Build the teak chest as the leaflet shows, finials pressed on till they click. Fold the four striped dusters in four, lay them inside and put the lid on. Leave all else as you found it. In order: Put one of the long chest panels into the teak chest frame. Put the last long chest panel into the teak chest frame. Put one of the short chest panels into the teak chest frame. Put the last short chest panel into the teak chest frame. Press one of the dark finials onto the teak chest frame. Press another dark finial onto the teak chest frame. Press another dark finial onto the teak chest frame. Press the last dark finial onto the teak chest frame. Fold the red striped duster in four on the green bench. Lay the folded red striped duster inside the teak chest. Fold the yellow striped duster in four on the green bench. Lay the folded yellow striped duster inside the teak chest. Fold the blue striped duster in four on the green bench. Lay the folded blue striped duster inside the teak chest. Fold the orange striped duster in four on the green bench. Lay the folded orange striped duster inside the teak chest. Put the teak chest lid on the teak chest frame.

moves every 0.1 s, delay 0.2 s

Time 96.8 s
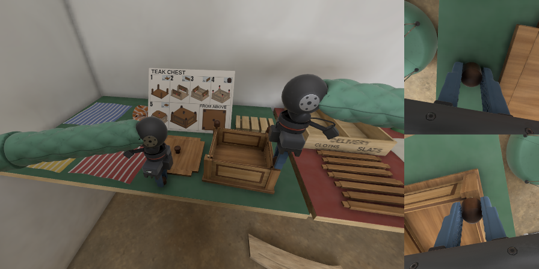C537 R553589338500600500478500402025e673545304 L461621345500600500522500597024e339570316

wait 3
R499497499 L499495499
R499496499 L499490499
R499495499 L499484499
R499495499500500499500 L499479499
R498495499 L500471499e501483504
R495496500 L500464499
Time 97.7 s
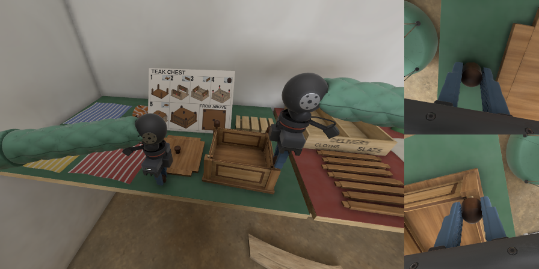C537 R553589338500600500478500402025e673545304 L461617345500600500522500597024e339568316

R493498500 L499459499
R491499501e492496512 L499455499
R489499501 L501453499
R488499501 L504456499
R488500501 L517469502
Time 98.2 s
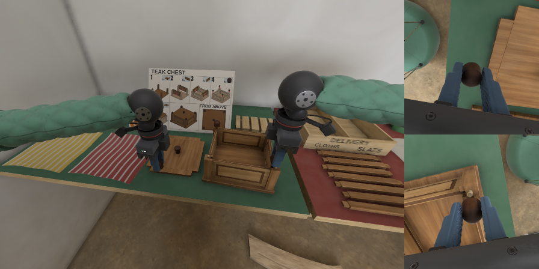C537 R550588338500600500478500403025e670543309 L461595345500600500522500597024e340555318

R488500502 L531482504
R489500502 L541491505
R489500501 L543495506e540495531
R491499501 L539497505
R492498500 L535496503
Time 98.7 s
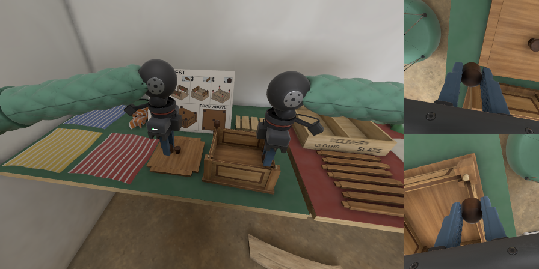C537 R544589340500600500478500402025e666543315 L476584347500600500522500597024e356549332

R492498500 L529496502
R494499500 L523497502501499500500
R496499500 L515498502
R497499499 L509498501
L504498500
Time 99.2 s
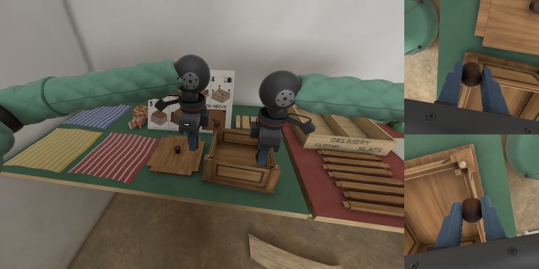C537 R540589340500600500478500402025e663542319 L493582349500600500522500598024e370547340

hold
hold
R499498499
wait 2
R499499499 L499500498
Re500498501 Le500500500
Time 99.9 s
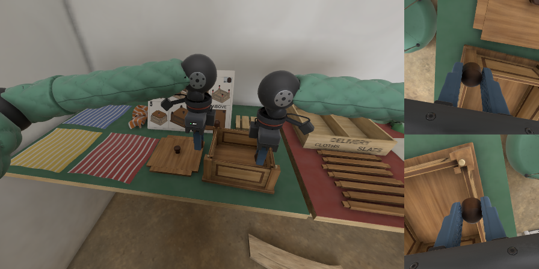C537 R540589340500600500478500402025e663542319 L494582350500600500522500598024e371547341

hold
Re500497501 Le500499500
Re500497501 L500500499e500500500
R499499499e500494501 Le500497500
Re500495501 Le500498500
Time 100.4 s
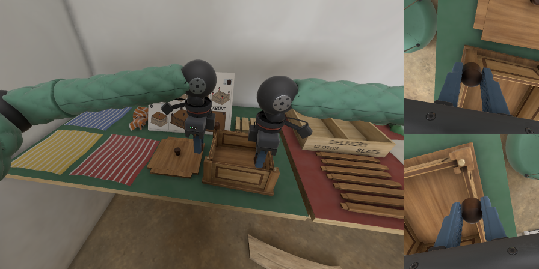C537 R540592340500600500478500402025e663544319 L494586349500600500522500598024e370549341

Re500494501 L499499499e499497500
Re500492501 Le499497500
Re500491501 Le499496499
Re500490501 Le500494500
Re500492501 Le500496499
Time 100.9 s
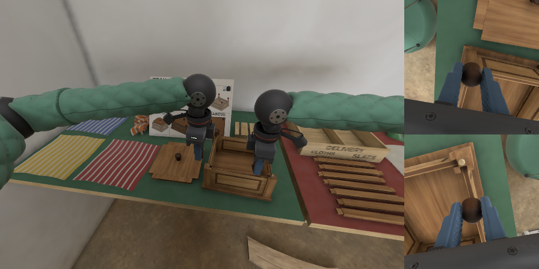C537 R540602340500600500478500402025e663548319 L494595349500600500522500598024e370554341

Re500492501 Le499496499
Re499489501 Le499493499
Re499490501 Le500494499
Re499490501 Le500494499
Re499489501 Le500493499
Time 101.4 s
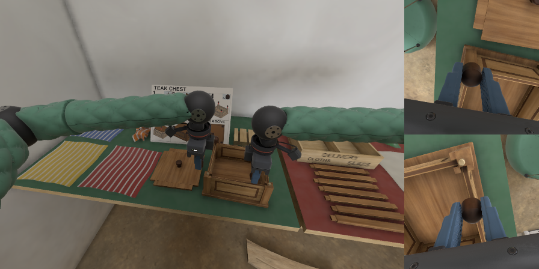C537 R540612340500600500478500402025e663552319 L494606349500600500522500598024e369560340

Re499490501 Le500494498
Re499490501 Le500493498
Re498488501 Le500492498
Re498488502 Le500492498
Re498489502 Le500492498
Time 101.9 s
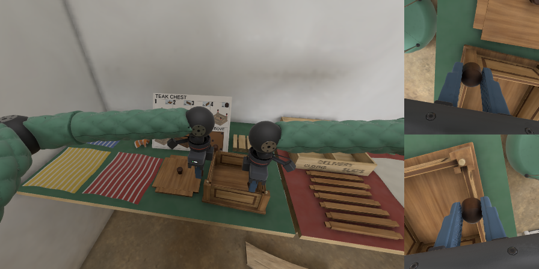C537 R540624340500600500478500402025e662558319 L494618349500600500522500598024e369567339

Re498488502 Le500491498
Re498488502 Le501492498
Re498489502 L499498499e501493498
Re498491502 Le501494498
R499498499e498493501 Le501495499
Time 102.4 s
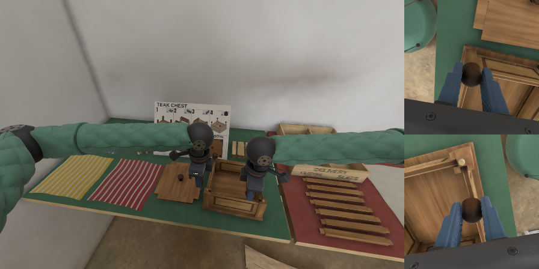C537 R540636340500600500478500402025e662563319 L494630349500600500522500598024e369574338

R499497499e498494501 Le501496499
Re498494502
Re498495502 Le501497500
Re498497501 Le501497500
L499497499
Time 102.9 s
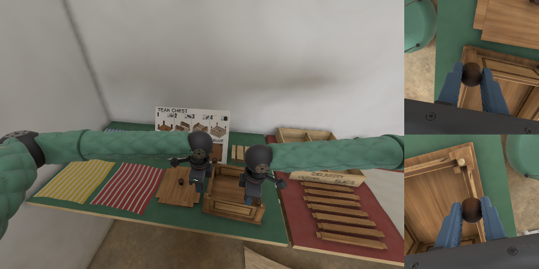C537 R540642340500600500478500402025e661565319 L494636349500600500522500598024e369577337

hold
hold
hold
hold
L500499499
R499500499 L503501498
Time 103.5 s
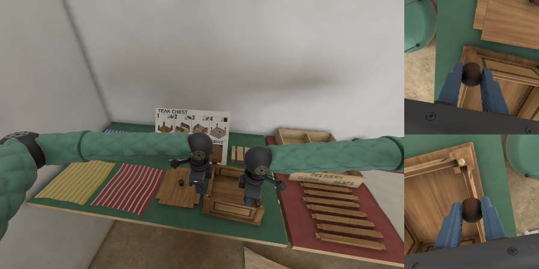C537 R540643340500600500478500402025e661566319 L494637349500600500522500598024e369577337

R499502499 L507503498
R500504499 L512506498
R500506499 L516509498
R499507499 L514510498
R498506499500499500500 L509509498500500499500
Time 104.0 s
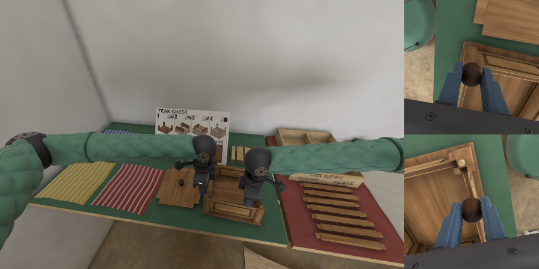C537 R540646340500600500478500402025e661567319 L499640349500600500522500598024e374580339

R498504498 L503508499
R499503498 L499508499
hold
hold
hold
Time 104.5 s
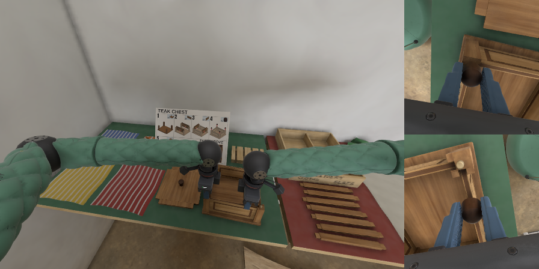C537 R540649340500600500479500402025e661569319 L502645348500600500522500598024e376583339

L500499499
R499499499500500500507
R499500499
R499502499
R499502499
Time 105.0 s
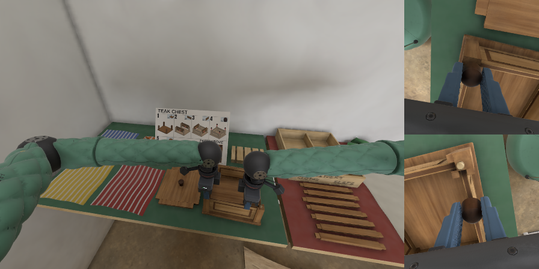C537 R540649340500600500479500402025e661569319 L502645349500600500522500598024e376583339

R499502499
R499503499
R499504499
hold
R499501499501500500507
